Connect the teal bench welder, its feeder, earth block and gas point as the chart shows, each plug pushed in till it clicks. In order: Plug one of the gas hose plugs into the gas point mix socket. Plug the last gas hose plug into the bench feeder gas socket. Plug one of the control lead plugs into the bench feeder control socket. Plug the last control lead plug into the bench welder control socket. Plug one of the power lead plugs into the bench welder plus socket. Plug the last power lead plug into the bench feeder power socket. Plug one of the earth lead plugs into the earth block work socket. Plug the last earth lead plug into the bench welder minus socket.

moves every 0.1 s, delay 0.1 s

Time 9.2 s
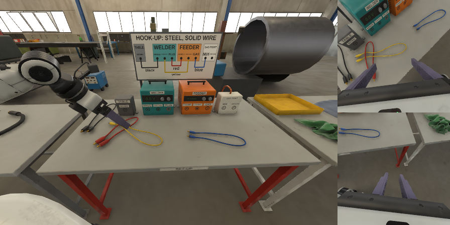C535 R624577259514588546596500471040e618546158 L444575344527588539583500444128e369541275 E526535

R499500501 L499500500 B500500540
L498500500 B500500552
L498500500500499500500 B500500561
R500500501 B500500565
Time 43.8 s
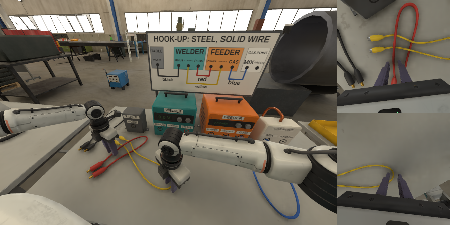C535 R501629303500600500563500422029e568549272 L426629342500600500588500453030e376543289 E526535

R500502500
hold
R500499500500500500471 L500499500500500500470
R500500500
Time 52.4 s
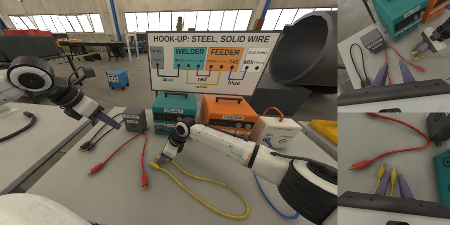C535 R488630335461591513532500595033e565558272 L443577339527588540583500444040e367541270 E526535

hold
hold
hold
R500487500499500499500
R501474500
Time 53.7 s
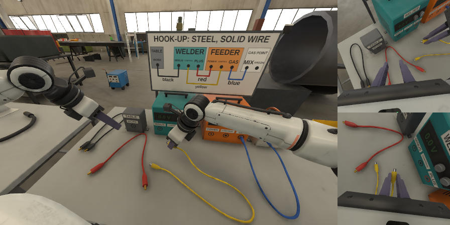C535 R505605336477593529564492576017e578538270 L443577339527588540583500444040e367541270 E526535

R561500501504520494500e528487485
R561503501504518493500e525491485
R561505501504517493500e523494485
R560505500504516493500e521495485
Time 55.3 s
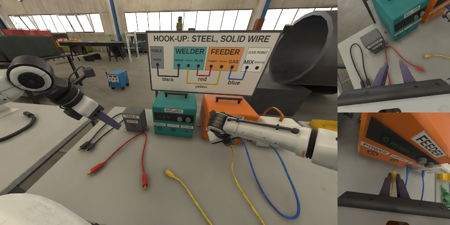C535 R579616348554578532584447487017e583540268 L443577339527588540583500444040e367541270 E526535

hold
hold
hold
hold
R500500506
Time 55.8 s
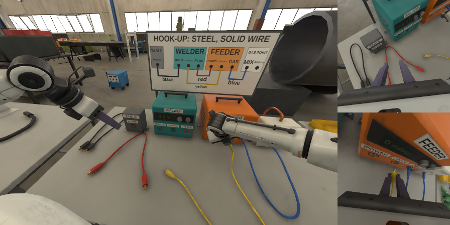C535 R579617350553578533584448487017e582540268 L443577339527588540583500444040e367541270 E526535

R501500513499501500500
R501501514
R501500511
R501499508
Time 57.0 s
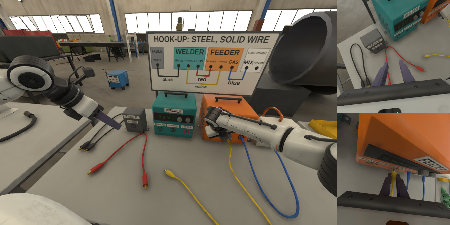C534 R579617356554579530584447487017e574544272 L443576339527588540583500444040e368541271 E526535

R498500487e516490494
R498499483
R499500490
hold
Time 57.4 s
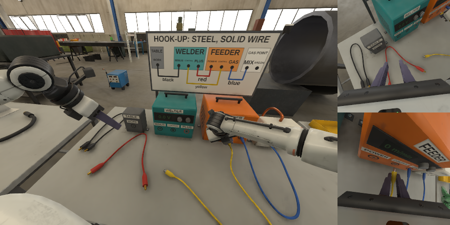C535 R579617351554578533584448487017e581541269 L443577339527588540583500444040e367541270 E526535

hold
hold
R500499505498501500500
R501499510497502501500
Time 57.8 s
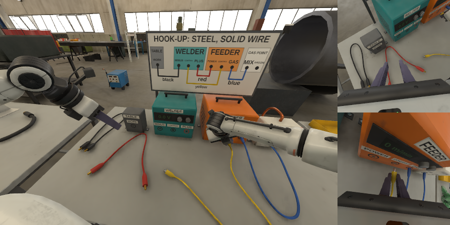C535 R579618351554578532584448487017e581541269 L443577339527588540583500444040e367541270 E526535

R500499511
R501499509499500500500
R501500507
R500500506
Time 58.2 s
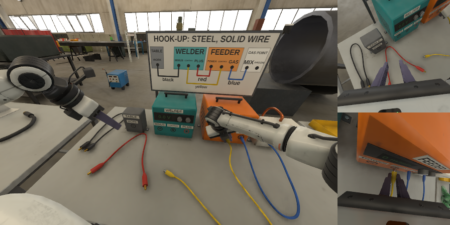C535 R579617355553580528584448487017e575543271 L443577339527588540583500444040e367541270 E526535

R501500506
R502501506
R502500505
hold
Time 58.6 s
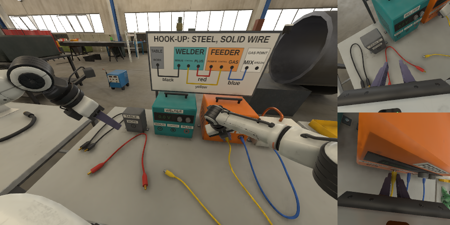C535 R579617357553580528584448488017e573544272 L443577339527588540583500444040e367541270 E526535

hold
R502501506
R503501510
R504501513
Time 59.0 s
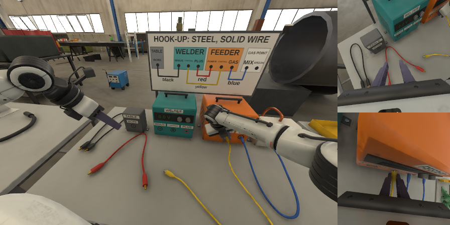C534 R579617358553580527584448488017e571544273 L443577339527588540583500444040e368541271 E526535

R504501515
hold
R504500512
hold
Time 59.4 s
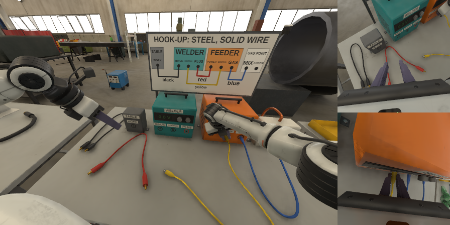C534 R579617360554581526584448488017e567546274 L443577339527588540583500444040e368541271 E526535

hold
R503500508
R502500504
R501500500
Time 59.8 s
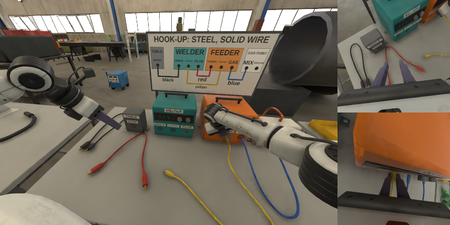C534 R579617359554580526584448488017e568546273 L443577339527588540583500444040e367541271 E526535

R500500497
R500500497
R500499497
R500499497500501500500
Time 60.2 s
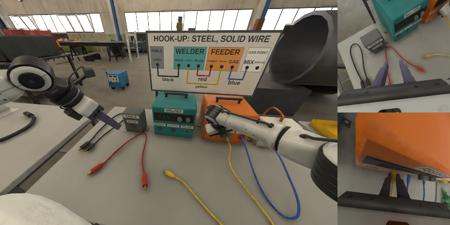C535 R579617358553580529584448488017e572545272 L443577339527588540583500444040e367541270 E526535

hold
hold
R500499496499501500516
hold
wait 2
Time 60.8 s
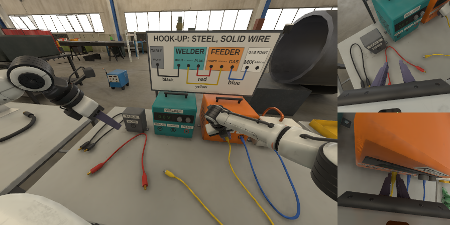C535 R579617358553580529585448487017e572545272 L443577339527588540583500444040e367541270 E526535

hold
hold
R500499500 L501501500500499500493
R500490495 L506505498499494500500
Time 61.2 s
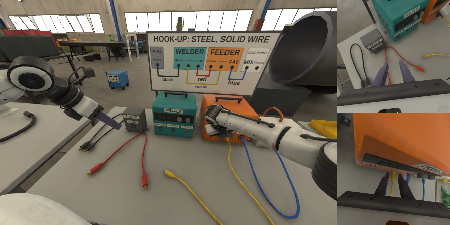C535 R579617357553580528584448487033e572544272 L443577339527588540583500444040e367541270 E526535

R501480488e516481495 L513510496498488501500e501499507
R505475481501500501500e527475490 L520516493497482502500
R508475474501501502500e534475484 L525520491495476502500
R514480467501502505500 L528521491496474501500
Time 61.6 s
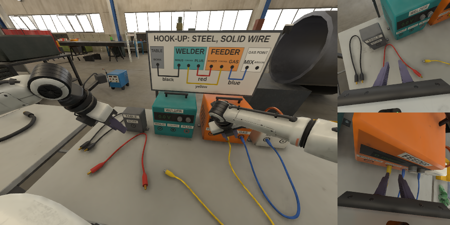C535 R581608351553580529585449486033e580537269 L450582336516590541593500464033e370540278 E526535

R518485460501502507500 L528522490496473501500
R520486457501502507500 L528522489495473501500
R520487457501502507503 L528522489495473500500
R520487457502503507500e539488459 L528522488496473499500e549496540
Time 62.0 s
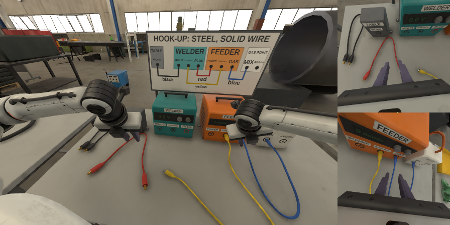C535 R588601333546584530589457483033e600529257 L463592332498593538600500504033e387541304 E526535

R521487457502503507500 L529522487496473499500
R521487457502502508500 L530521488496473498500
R520487457502502508500 L530523487495473497500e544502521
R520486457502502507500 L530522487496473497500e540500516
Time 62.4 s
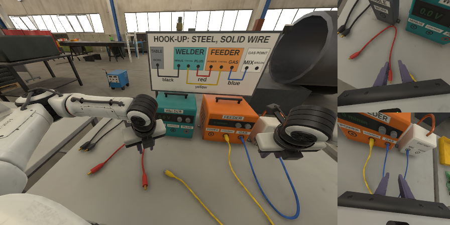C535 R597595314537587533593469479033e616526236 L476603326486595528590500544033e409543319 E526535

R521487457502502506504 L530520488497474497500e538508512
R521487457503502506500 L530521488497474496500e534513508
R520487458503502507500 L528521489497476496500
R520486458502502507500 L522516491498481497500
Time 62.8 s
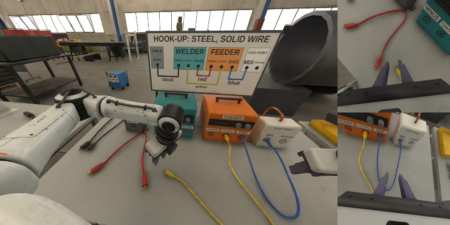C535 R606589295529588537595479475037e626527210 L489612321481597516564500577033e427545325 E526535

R521486457502502506500 L516511493499487497500
R521486457503501506500 L509505497500493498500
R520487458504501506503 L502501499500498499500
R520487459504501506500
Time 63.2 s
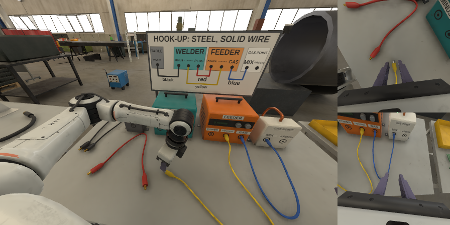C535 R615582276521589541596490473037e627534182 L495616319481598511550500587033e434549326 E526535

R519487460503501506500
R516489467502501505500
R512493477501501503500
R507497488
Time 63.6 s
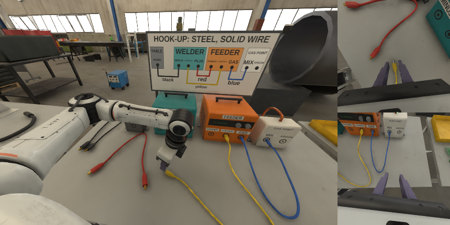C535 R622577260514588546596499471040e619543160 L495616319481598511550500586033e434549326 E526535

hold
hold
hold
L503504499502500503500
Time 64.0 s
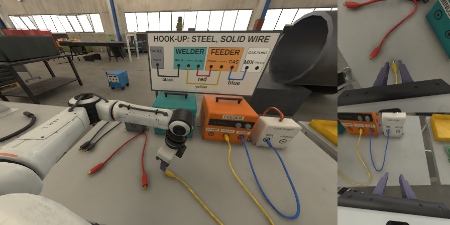C535 R624577258514588546596500471040e618545158 L495616318481598511551500586033e434549326 E526535

L505509497503499506500
L507514495505498509500
L508516495506499510500e538501499
L507518496505499508500e531502498
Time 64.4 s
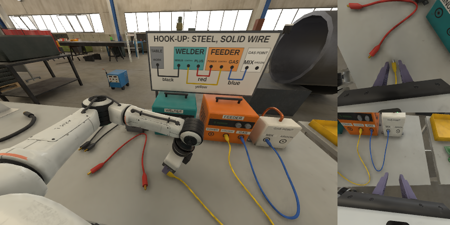C535 R624577258514588545596499471040e618544158 L497620317473595515549500587033e443551326 E526535

L504519497503499505500e520507497
L501518498
R500499500 L501514500
L500508500
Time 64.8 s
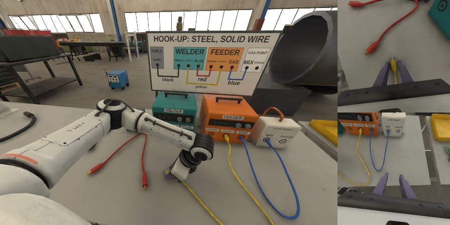C535 R624577258514588545596499471040e618544158 L499629316464591519548500588033e452553325 E526535

L500503500
hold
L500500500500500500467
hold
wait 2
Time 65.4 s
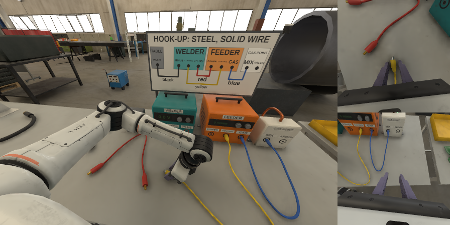C535 R624577258514588545596499471040e618545158 L499630316465591519548500588033e452555325 E526535

hold
hold
hold
hold
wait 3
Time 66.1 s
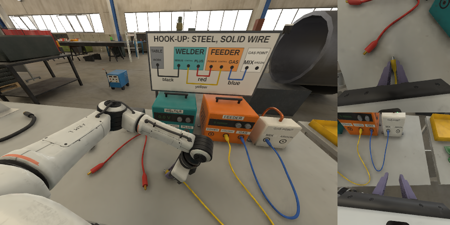C535 R624577258514588545596500471040e618545158 L499630316465591519548500588018e452555325 E526535

hold
L500487501500501499500
L501475503499504498500
L501475512499512498500
L501481522499521499500
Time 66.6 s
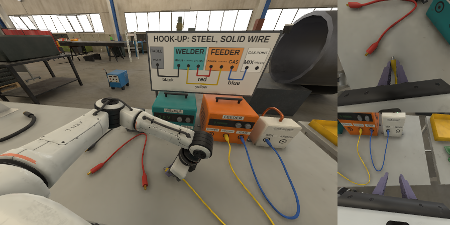C535 R624577258514588545596500471040e618545158 L499625317467592520551500586017e451552326 E526535

L502488527499526500500
L503494528499527500500
L502496528500528499500e479487501
L502496528500529499500
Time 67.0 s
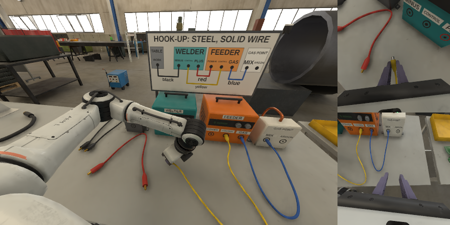C535 R624577258514588546596500471040e618545158 L500619328477593529578500562017e443546327 E526535

L503496527499528500500
L503497527499528500500
L503497527500528500500
L503497528500527500500
